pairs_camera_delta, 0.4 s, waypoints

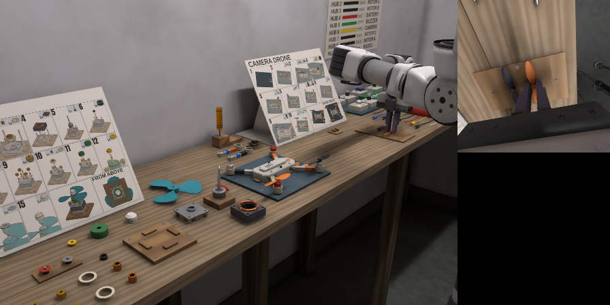R 569 -83 1535, 0 93 36, 71 26 -66, 11. Base. Camera 504, 0 -93 -36

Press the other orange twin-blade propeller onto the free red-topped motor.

position x=-11 y=-40 z=-21 grip=-11 | base forward=+0 left=+0 turn_left=+0.0
